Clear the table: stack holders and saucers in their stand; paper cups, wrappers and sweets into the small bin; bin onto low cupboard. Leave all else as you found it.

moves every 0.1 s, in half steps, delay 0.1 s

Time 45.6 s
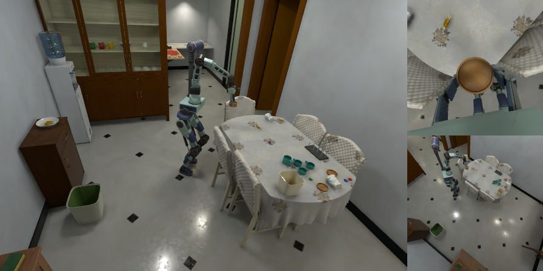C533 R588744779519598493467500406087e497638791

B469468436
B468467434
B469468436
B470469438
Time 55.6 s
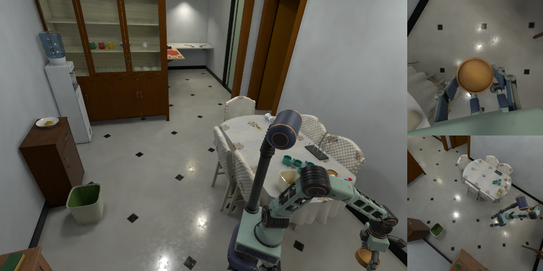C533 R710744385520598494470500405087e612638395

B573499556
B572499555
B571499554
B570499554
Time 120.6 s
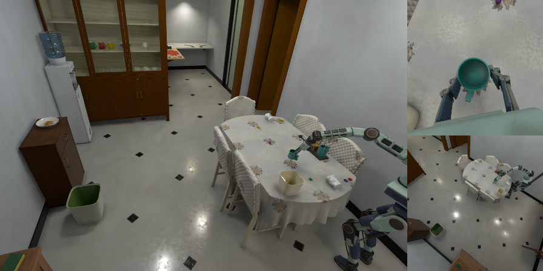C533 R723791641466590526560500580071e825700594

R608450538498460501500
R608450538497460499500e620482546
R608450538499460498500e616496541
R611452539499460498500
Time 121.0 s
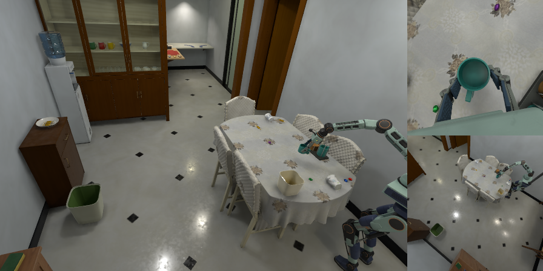C533 R747780649460590515534500594071e851689605

R610452537497460499500
R608454538498460501500
R609454540500460500500
R611452539500460500500e569520510
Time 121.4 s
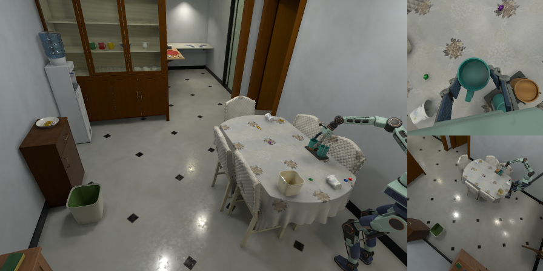C533 R770769657458591502505500600071e874690611

R607452536497462499500e554524508
R606458539497462499500
R600466535500464500500
R576486526500472500500
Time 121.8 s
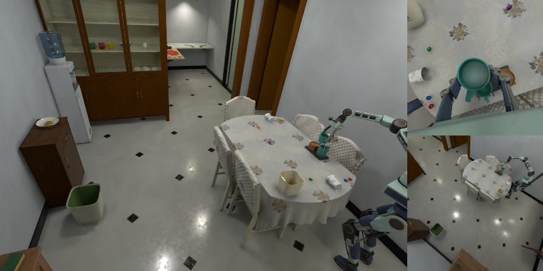C533 R794759665459591490476500597071e886693612

R552502518499482498500
R526514508499490498500
R511516504
R503510501500498500500
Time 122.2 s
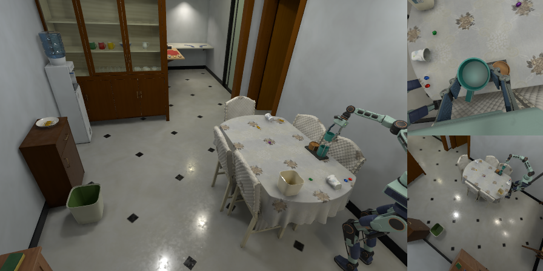C533 R806758670461591484462500592071e889696613

R500506500
hold
hold
hold
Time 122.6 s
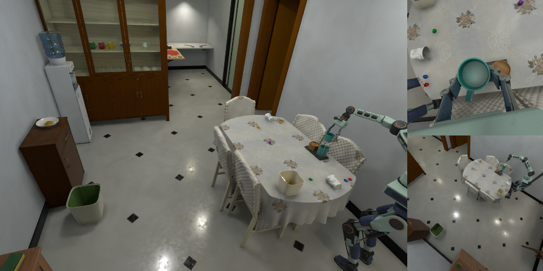C533 R806760670461591484461500592071e889697613

R497504499
R495510498
R497518497
R499524498
R501530502
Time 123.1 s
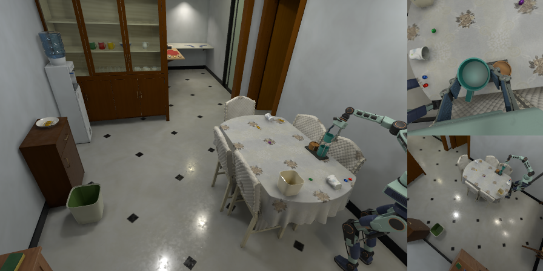C533 R805762669461591483461500592071e889698614

R501536502
R500540500
R500544500e507526506
R501546502
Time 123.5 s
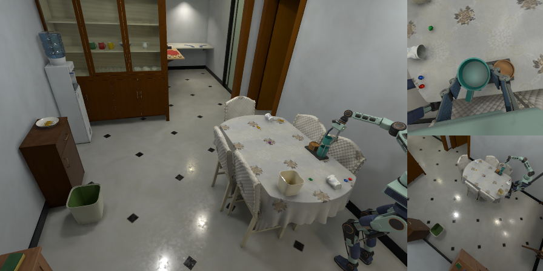C533 R805769669461591483461500592071e889701615

R501540502
R503528501
R503518501
R501512502
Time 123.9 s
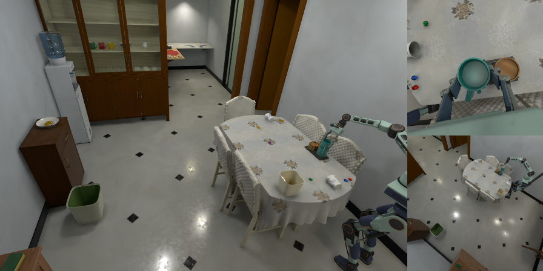C533 R805778669461591483461500592071e890706616

R501508502
R501504502
hold
hold
R500500500500500500500
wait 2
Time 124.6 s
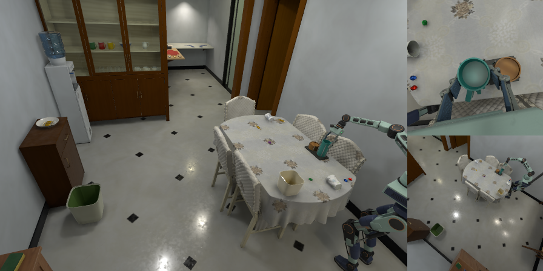C533 R805780669461591483461500592071e890706616

hold
R500500500500500500511
hold
hold
hold
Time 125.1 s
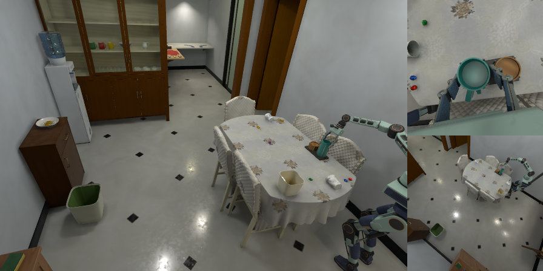C533 R805780669461591483461500592082e890706616

hold
hold
R500470500
R498436496500502500504
R496408482502510499500
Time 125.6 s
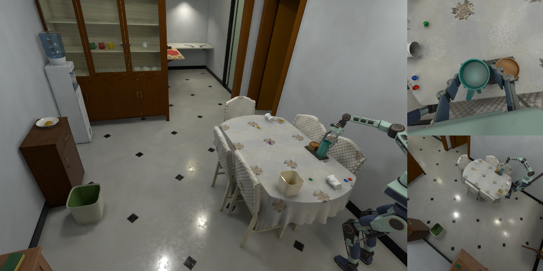C533 R805775669461591483461500592083e890705615

R490400460502518499510
R482408438501526497500e538416463
R475424417498534496511
R471438405499538498500
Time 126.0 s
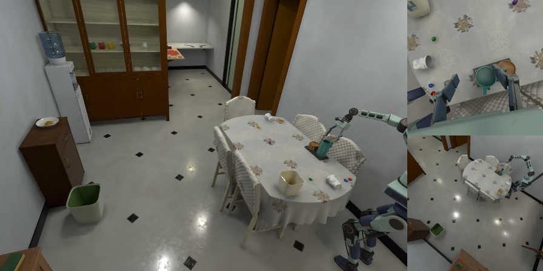C533 R802755659460591491477499597096e896689609

R473444398499542498512
R472448396498542496500
R473448398498542496512
R471448399497542497500
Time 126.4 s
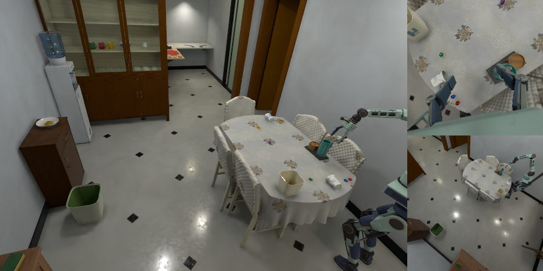C533 R797744637462592504509499600113e899666594

R473448398497542497512e466420403
R471448399497542497500
R473448398497540497510
R476454410497536497500
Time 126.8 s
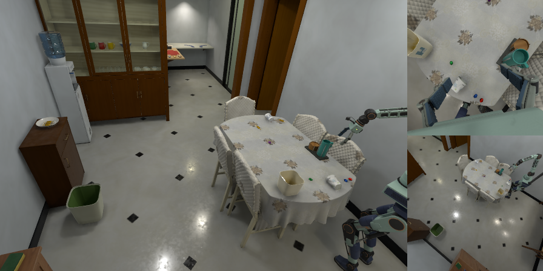C533 R791732615467593516541499591131e892646571

R479462426497532497504
R485474449497522497500
R492482468497512499500
R497490484
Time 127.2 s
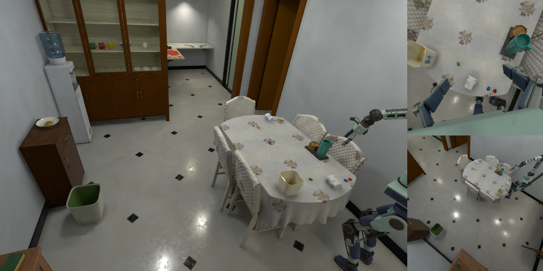C533 R787725600472594521559499581138e884638551

R498496492500502500500
hold
hold
hold
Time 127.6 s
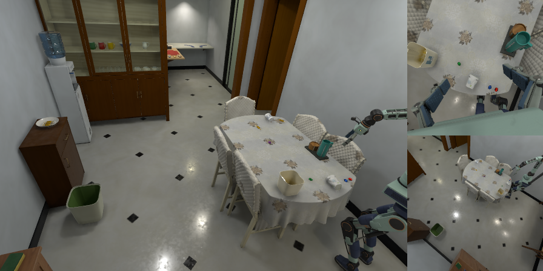C533 R787724599473594521561499580138e883637548

hold
B498503499
B496509497
B493516495
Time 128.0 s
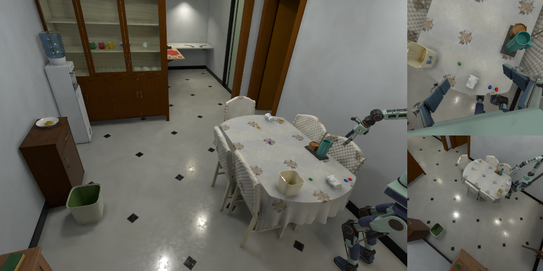C533 R787724598473594521561500580138e883637548

B490522494
B487527492
B486530491
B485533490
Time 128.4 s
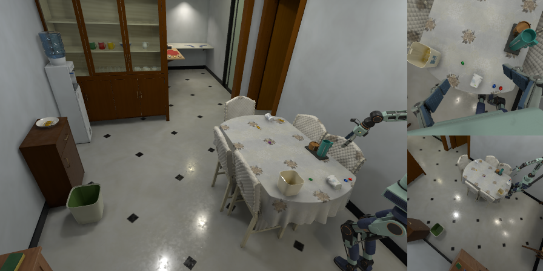C533 R782724591473594522562500578138e878637540

B484535489
B484534489
B485532490
B486530491
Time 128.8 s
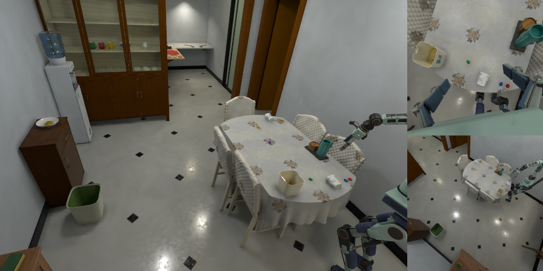C533 R774724581474594523565499576138e868637527

B488527492
B490522493
B493516495
B496509497
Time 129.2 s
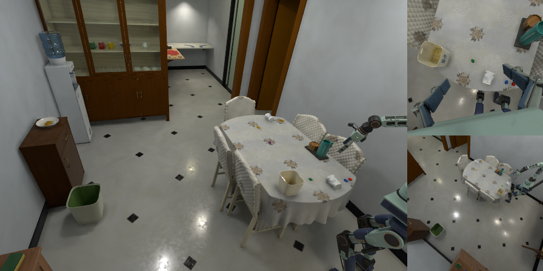C533 R768724574475594524567499575138e860637517

B498504499
R501500502 B500504500
B500509500
B500515500
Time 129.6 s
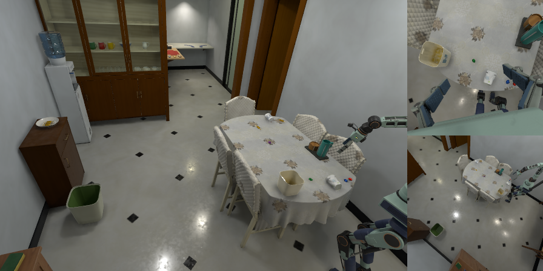C533 R766724573474594523567500574138e858637515

B499521500
B499526500
B499530500
B499533500
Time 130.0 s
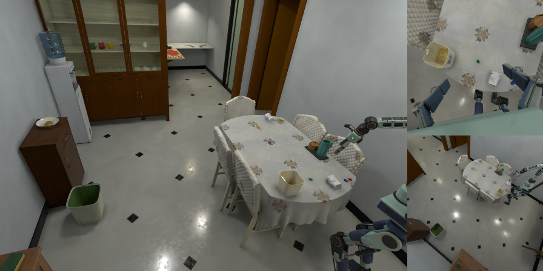C533 R757724569474594523567500575138e851637512

B499535500
B499535499
B499534499
B499533500
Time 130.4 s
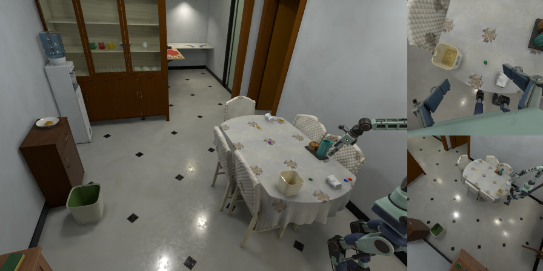C533 R744724563475594524567499574138e837637505

B499530500
B499526500
B499521500
B499516500
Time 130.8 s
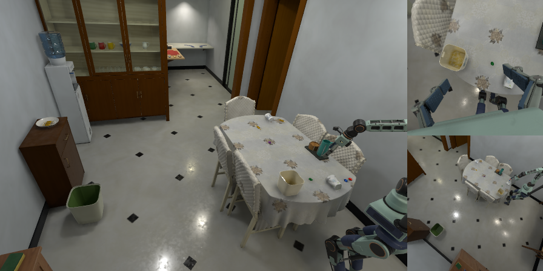C533 R732724558475594524567499574138e825637500

B500510500
hold
hold
hold
